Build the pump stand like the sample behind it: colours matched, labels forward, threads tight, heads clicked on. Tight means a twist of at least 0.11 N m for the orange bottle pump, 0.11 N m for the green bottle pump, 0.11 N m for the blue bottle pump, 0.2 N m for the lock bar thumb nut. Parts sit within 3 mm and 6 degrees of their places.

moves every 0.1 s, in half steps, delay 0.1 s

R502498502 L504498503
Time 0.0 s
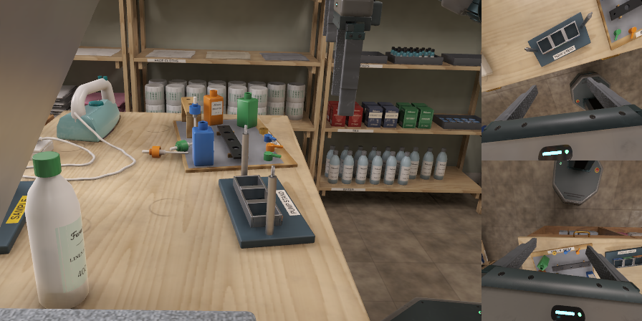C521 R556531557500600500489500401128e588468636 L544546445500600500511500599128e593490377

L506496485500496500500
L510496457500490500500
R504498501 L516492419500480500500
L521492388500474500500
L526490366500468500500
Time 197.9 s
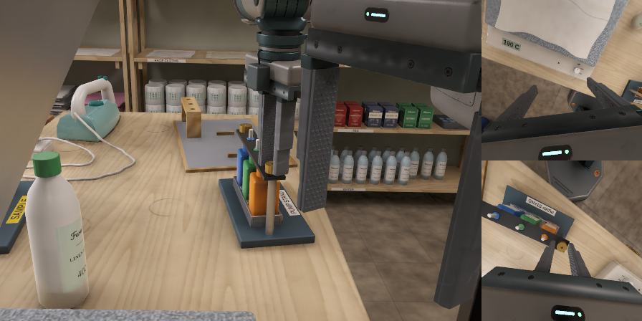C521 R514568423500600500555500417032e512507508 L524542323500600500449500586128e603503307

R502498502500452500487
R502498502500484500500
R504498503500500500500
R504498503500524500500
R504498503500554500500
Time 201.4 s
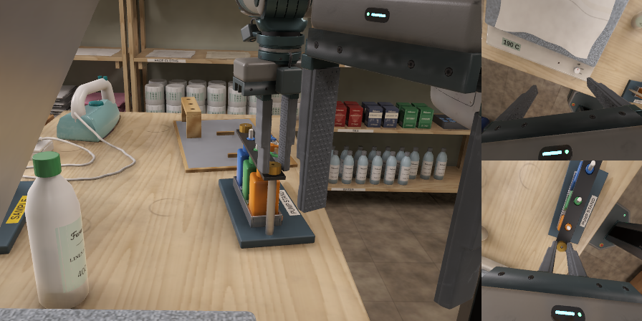C521 R514569423500600500593500536024e512503509 L524542323500600500449500586128e603503307

R502498502500500500510
R502498502500500500509
hold
hold
R504498503500492500500
R504498503500458500500
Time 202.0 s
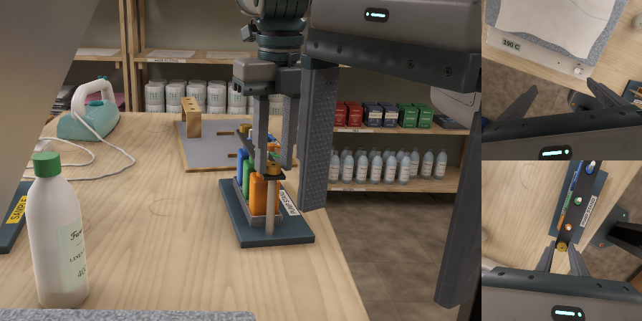C521 R514569423500600500593500537033e512503508 L524542323500600500449500586128e603503307

R502498502500418500500
R502498502500384500500
R502498502500370502500
R502498502498364502500
R502498502498362500500
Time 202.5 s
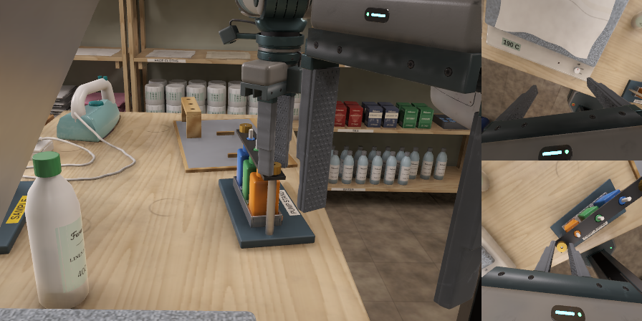C521 R514569423500600500541500591033e512503508 L524542323500600500449500586128e603503307

R502498502500362500500
R504498503500362500500
R504498503500362500500
R504498503500360500500
R502498502498360500500
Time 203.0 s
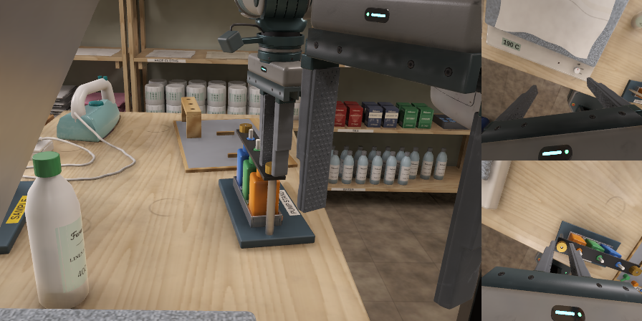C521 R514569423500600500444500583033e512504508 L524542323500600500449500586128e603503307

R502498500498362500500
R502498502498362500500
R502498502500362502500
R502498502500362502500
R504498503500362500500
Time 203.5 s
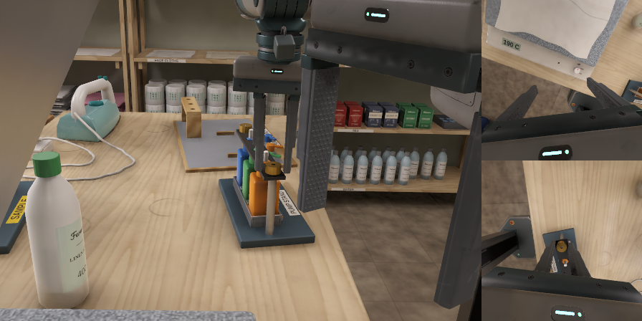C521 R514569423500600500400500505033e512504508 L524542323500600500449500586128e603503307

R504498503500362500500
R502498502500360500500
R502498502500360500500
R502498502500362500500
R502498502500362500500
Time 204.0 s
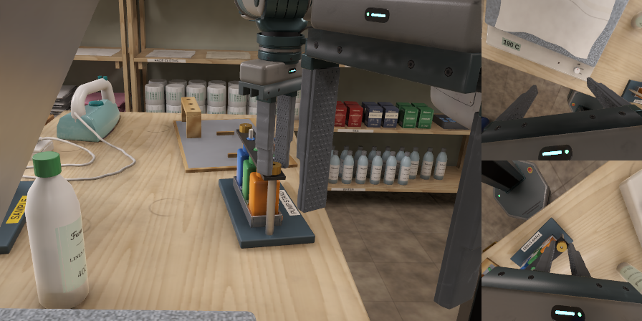C521 R514569423500600500443500418033e512505508 L524542323500600500449500586128e603503307

R502498502500362500500
R502498502500362500500
R502498502500362500500
R504498503500366500500
R504498503500376500497
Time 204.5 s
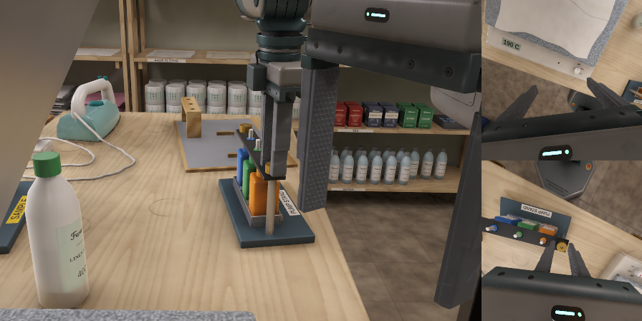C521 R514569423500600500549500413033e512505508 L524542323500600500449500586128e603503307

R504498503500414500500
R502498502500456500487
hold
hold
hold
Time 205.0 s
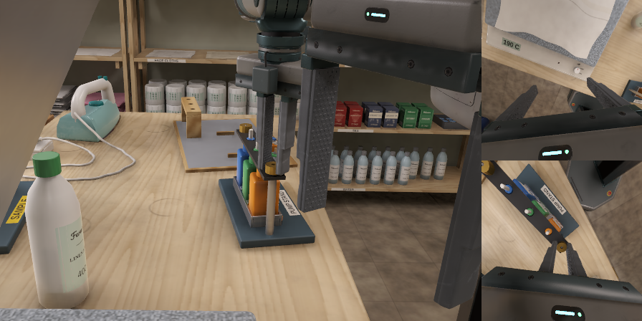C521 R514569423500600500578500437024e512505508 L524542323500600500449500586128e603503307

R502498500498504500492
R502498500498526500500
R502498500500556500500
R502498502500596500500
R502498502500622500500
R502498502500638500500
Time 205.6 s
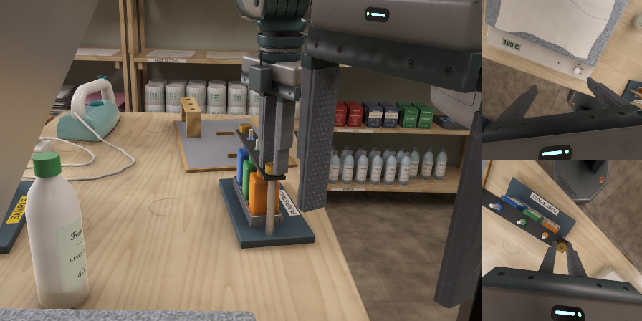C521 R514569423500600500541500409024e512505508 L524542323500600500449500586128e603503307

R502498502500640500500e501506496
R502498502500640500500
R502498502500640500500
R502498502500640500500
R502498502500640500500
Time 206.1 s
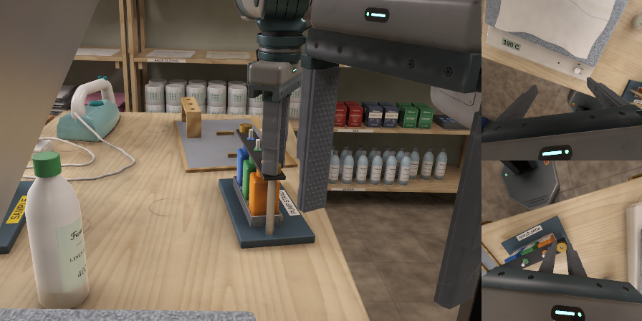C521 R514569423500600500443500418024e512505508 L524542323500600500449500586128e603503307

R502498502500640500500
R502498502500640500500
R502498502500640500500
R502498502500642500500
R502498502500642500500
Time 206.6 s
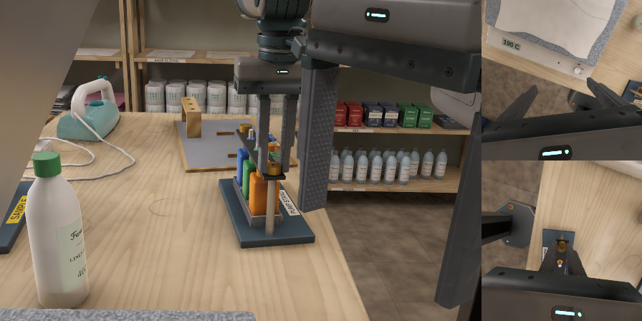C521 R514569423500600500400500496024e512504509 L524542323500600500449500586128e603503307

R502498502500640498500
R502498502500640498500
R504498503500640498500
R504498503500640500500e501508492
R504498503500640500500
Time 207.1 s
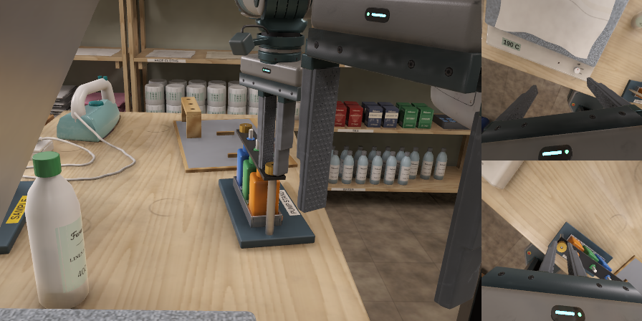C521 R514569423500600500445500584024e512504508 L524542323500600500449500586128e603503307

R504498503500640500500
R504498503500640500500
R504498503500640500500
R504498503500642500500
R504498503500638500500
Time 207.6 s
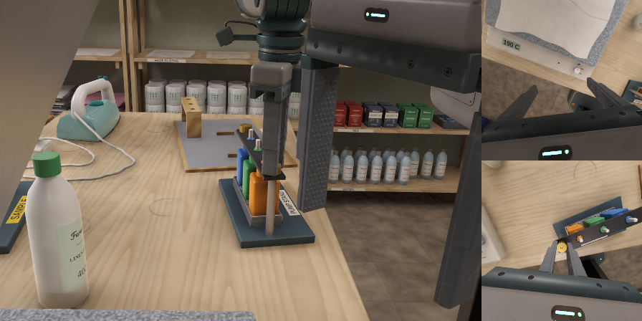C521 R514569423500600500544500590024e512504508 L524542323500600500449500586128e603503307

R504498503500620500500
R502498500500594500500
R502498500500556500500
hold
R502498500500508500500
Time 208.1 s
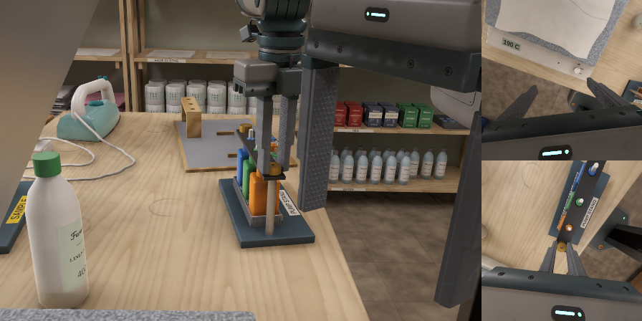C521 R514569423500600500593500538024e512503508 L524542324500600500449500586128e603503307

hold
hold
R502498500500500500510
hold
hold
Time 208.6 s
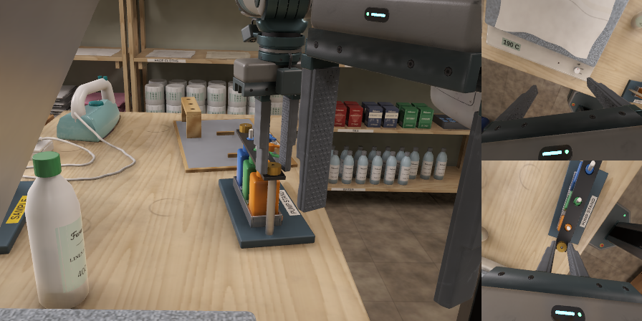C521 R514569423500600500593500536034e512503508 L524542323500600500449500586128e603503307

hold
R503498505500490500500
R503498505500454500500
R501498504500414500500
R502498502498382500500
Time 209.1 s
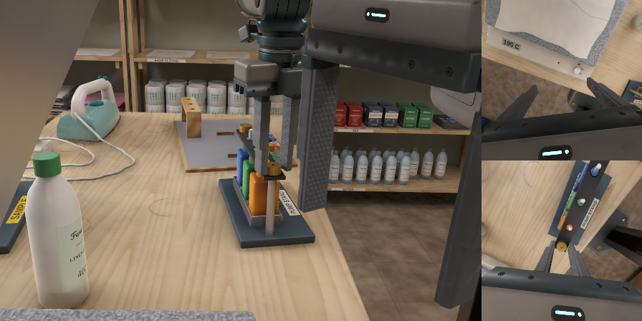C521 R514569423500600500583500555034e512503508 L524542323500600500449500586128e603503307

R502498502498368500500
R502498502500364500500
R502498502500362500500
R502498502500362500500
R504498501498360500500
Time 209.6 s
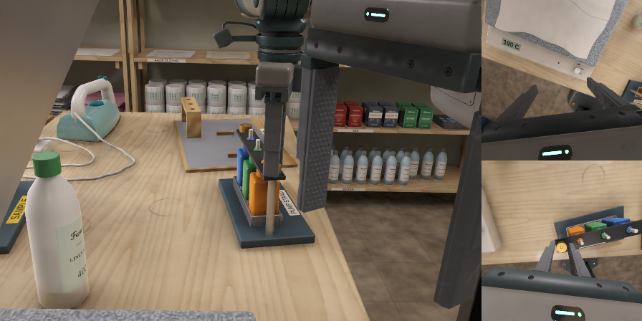C521 R514569423500600500500500600034e512504508 L524542323500600500449500586128e603503307

R504498503498360500500
R502496502498362502500
R502496502500362502500
R502498502500362502500
R502498500500362500500
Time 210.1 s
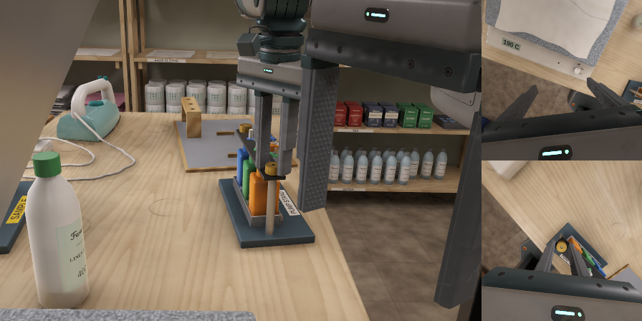C521 R514569423500600500414500552034e512504508 L524542323500600500449500586128e603503307

R502498502500362500500
R502498502500362500500
R504498503500360500500
R504498503500360500500
R502498502500362500500
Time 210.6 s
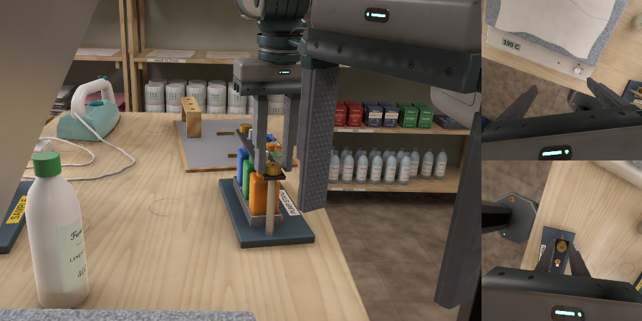C521 R514569423500600500411500454034e512505508 L524542323500600500449500586128e603503307

R502498502498362500500
R502498502498362500500
R502498502500362500500
R502498502500362500500
R502498502500362500500
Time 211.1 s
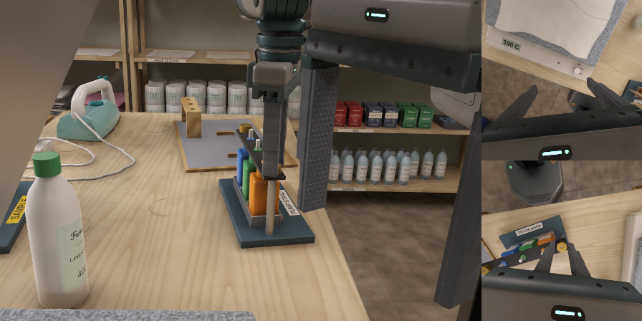C521 R514569423500600500482500402034e512505509 L524542323500600500449500586128e603503307

R502498502500362500500
R502498502500366502500
R502498502500380502496
R504498503500418500500
R504498503500458500488
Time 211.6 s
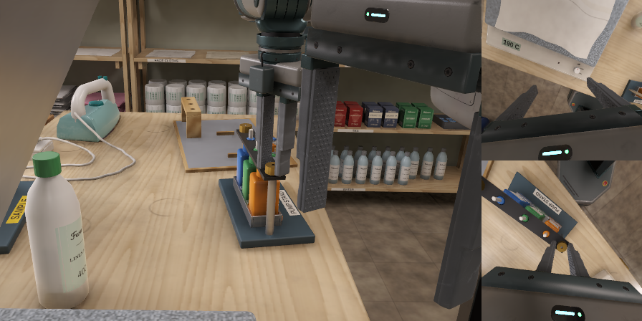C521 R514569423500600500574500433030e512505508 L524542323500600500449500586128e603503307

hold
hold
hold
R502498502500508500500
R502498502500530500490
R502498502500562500500
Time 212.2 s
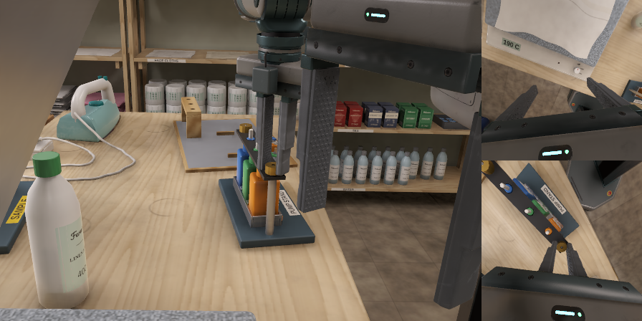C521 R514569423500600500577500436024e512505508 L524542323500600500449500586128e603503307

R502498502500598500500
R502498502500624500500
R502498502500636500500e501508494
R502498502500640500500
R502498502500640500500
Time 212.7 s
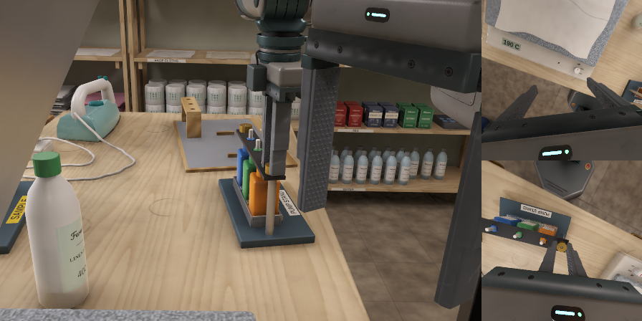C521 R514569423500600500510500400024e512506508 L524542323500600500449500586128e603502307

R502498502500642500500
R502498502500640500500
R502498502500640500500
R502498502500640500500
R502498502500640500500
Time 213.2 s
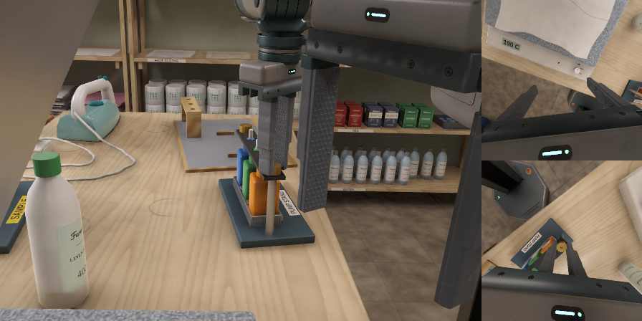C521 R514569423500600500426500432024e512505509 L524542323500600500449500586128e603502307

R502498502500640500500
R502498502500640498500
R502498502500640498500
R502498502500642498500
R502498502500642500500
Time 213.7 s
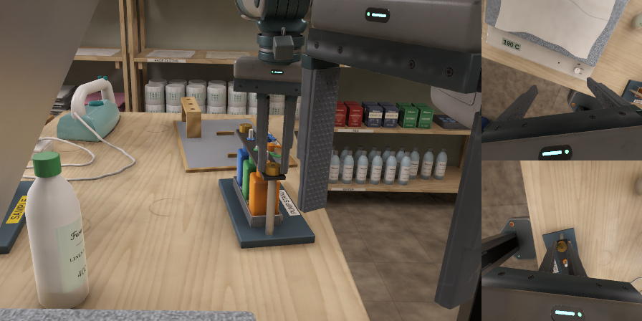C521 R514569423500600500408500538024e512505508 L524542323500600500449500586128e603502307

R502498502500640500500
R502498502500640500500
R502498502500640500500
R502498502500640500500
R502498502500640500500
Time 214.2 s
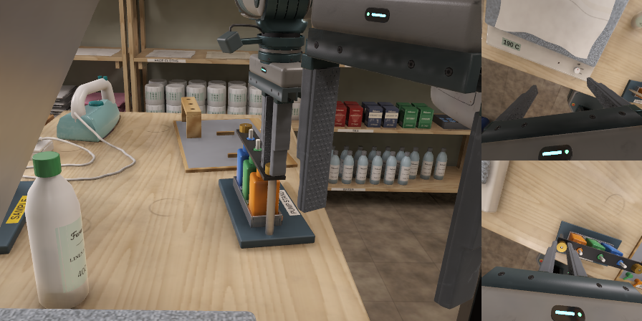C521 R514569423500600500486500599024e512504508 L524542323500600500449500586128e603502307

R502498502500640500500
R502498502500642500500
R502498502500638500500
R502498502500618500500
R502498502500590500500e501508492
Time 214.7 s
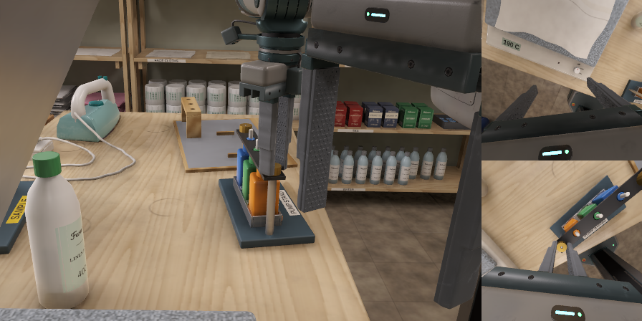C521 R514569423500600500577500564024e512503509 L524542323500600500449500586128e603502307

R502498502500552500500
R502498502500524500500
hold
hold
hold
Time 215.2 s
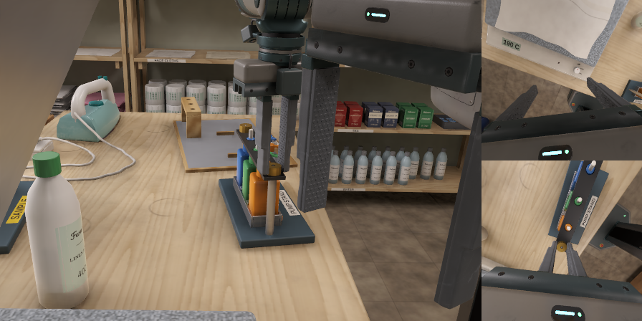C521 R514569423500600500593500537024e512504508 L524542323500600500449500586128e603503307

R502498502500500500510
R502498502500500500509
hold
hold
R504498503500488500500
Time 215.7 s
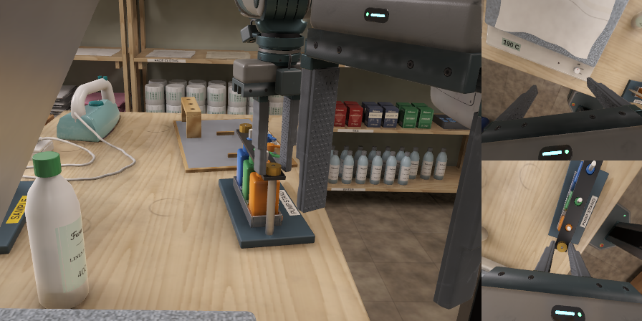C521 R514569423500600500593500537033e512504508 L524542323500600500449500586128e603503307

R504498503500450500500
R504498503500410500500
R502498500500380500500
R502498500500368500500
R502498502500364500500
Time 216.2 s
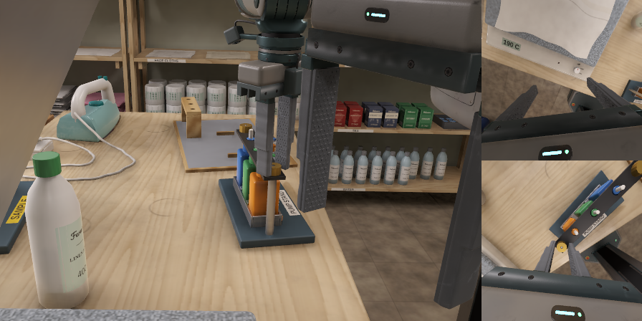C521 R514569423500600500555500583033e512504508 L524542323500600500449500586128e603503307

R504498503498362500500
R502498502498362500500
R502498502498362500500
R502498502500362502500
R502498502500362502500
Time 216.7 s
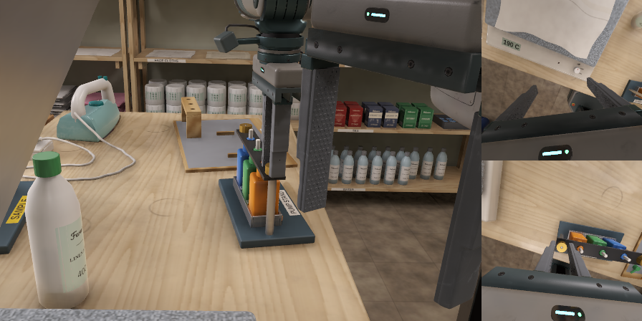C521 R514569423500600500458500591033e512504508 L524542323500600500449500586128e603503307

R504498503500360500500
R502496502500360500500
R502498502500362500500
R502498502498362500500
R502498502498362500500
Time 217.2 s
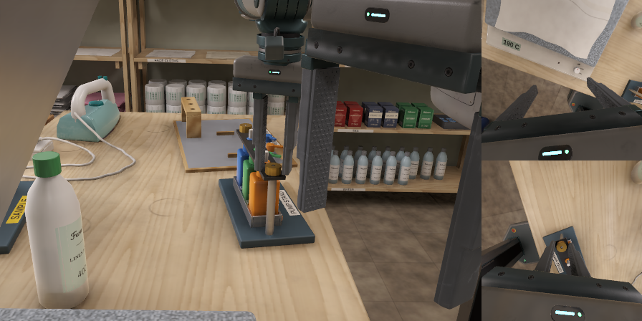C521 R514569423500600500401500512033e512505508 L524542323500600500449500586128e603503307

R502498502500362500500
R502498502500362500500
R504498501500362500500
R504498501500360500500
R504498503500360500500
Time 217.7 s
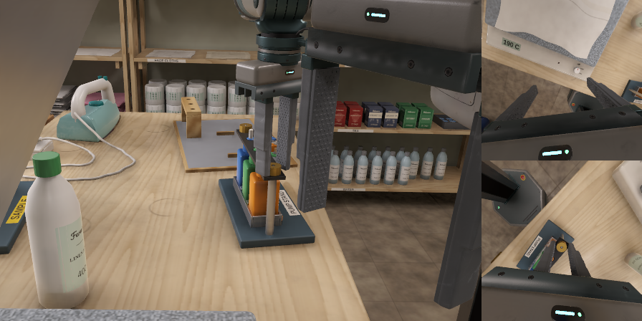C521 R514569423500600500438500422033e512505508 L524542323500600500449500586128e603503307

R502498502500360500500
R502498502498362500500
R502498502498362500500
R502498502498364500500
R502498502500368502500
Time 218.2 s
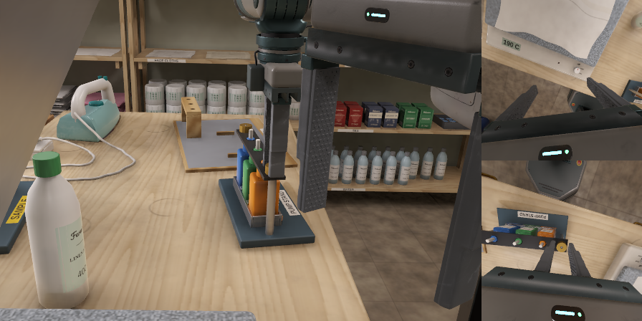C521 R514569423501600500525500403033e512505508 L524542323500600500449500586128e603503307

R502498502500384502497
R502498502500422502500
R502498502500462500487
hold
hold
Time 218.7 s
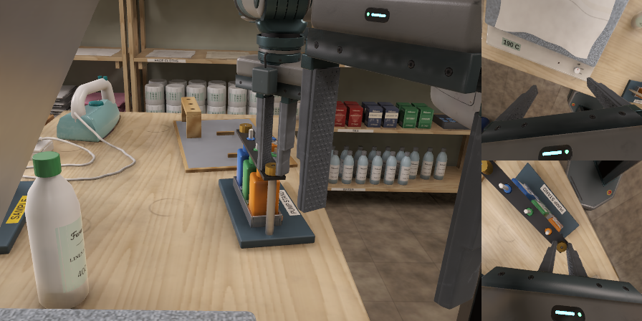C521 R514569423500600500578500437025e512505508 L524542323500600500449500586128e603503307

hold
R502498502500508500500
R502498502500530500490
R502498502500560500500
R502498502500594500500
R502498502500618500500
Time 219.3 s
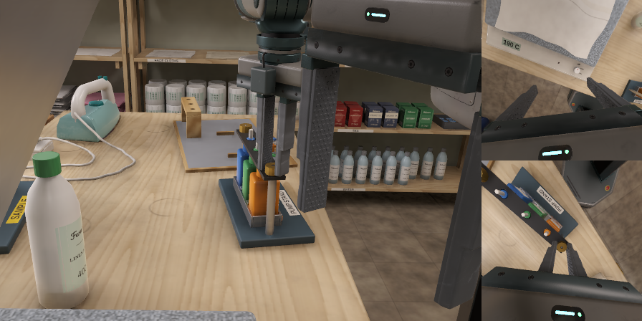C521 R514569423500600500563500422025e512505508 L524542323500600500449500586128e603503307

R502498502500632500500e501508492
R504498503500638500500
R504498503500640500500
R504498503500640500500
R504498503500640500500
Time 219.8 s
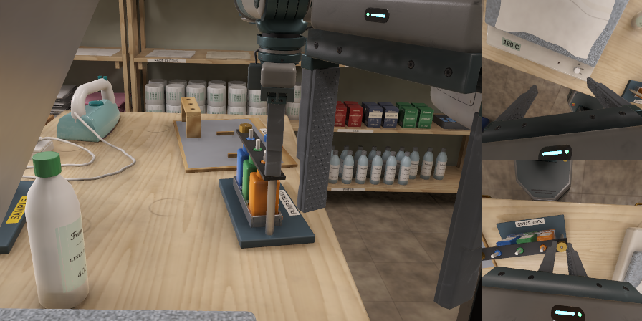C521 R514569423500600500471500404025e512506508 L524542323500600500449500586128e603503307

R502498502500638500500
R502498502500638498500
R502498502500638498500
R502498502500640500500
R502498502500640500500
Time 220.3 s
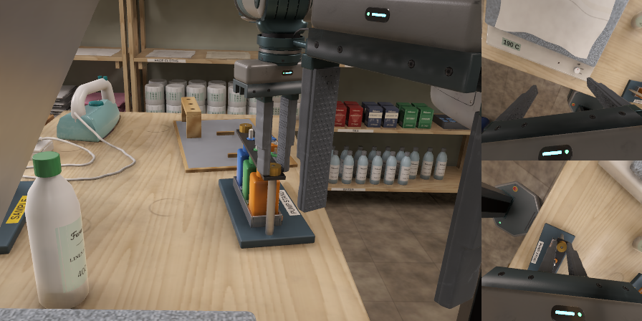C521 R514569423500600500407500464025e512505508 L524542323500600500449500586128e603503307

R502498502500640500500
R502498502500640500500
R502498502500640500500
R502498502500640500500
R502498502500640500500
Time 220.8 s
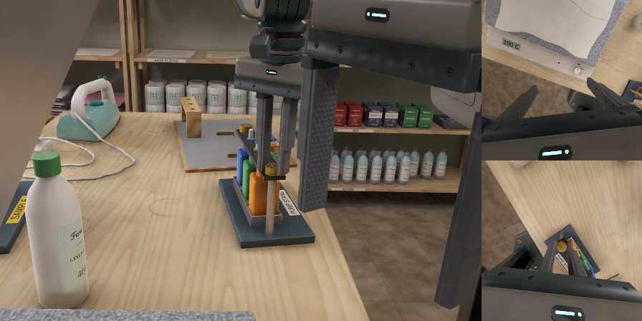C521 R514569423500600500428500570025e512504508 L524542323500600500449500586128e603503307

R502498502500634500500
R502498502500618500500
R502498502500600500500
R502498502500584500500
R502498502500574500500
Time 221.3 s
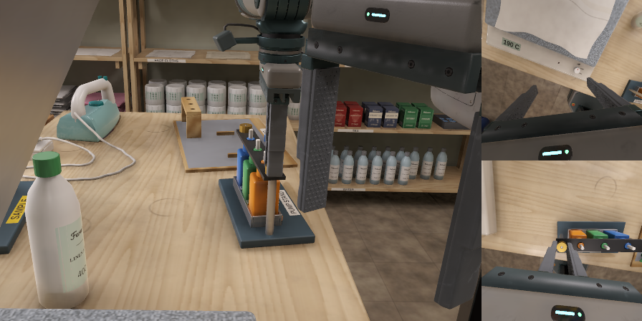C521 R514569423500600500508500600025e512504508 L524542323500600500449500586128e603503307

R504498503500566500500
R504498503500554500500
R504498503500538500500
hold
R502498502
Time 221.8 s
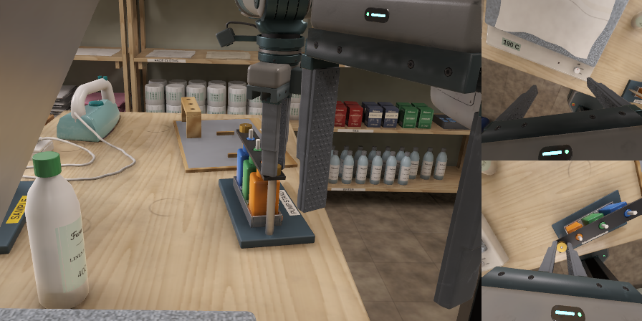C521 R514569423500600500545500589024e512503508 L524542323500600500449500586128e603503307

hold
hold
R502498502500504500511
hold
R502498502500502500500
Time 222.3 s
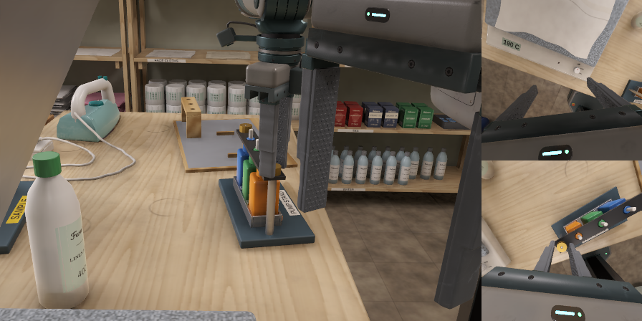C521 R514569423500600500548500588035e512503508 L524542323500600500449500586128e603503307

hold
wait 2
R504476503
R503452507
R504424525
R504414551500500500503
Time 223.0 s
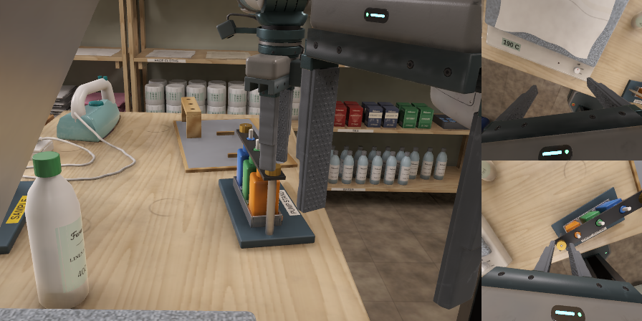C521 R514563424500600500548500588035e512500509 L524542323500600500449500586128e603503307

R507436590500498500500e488474581
R506470622
R507506643500498500500
R508522649500498500503
R510530649
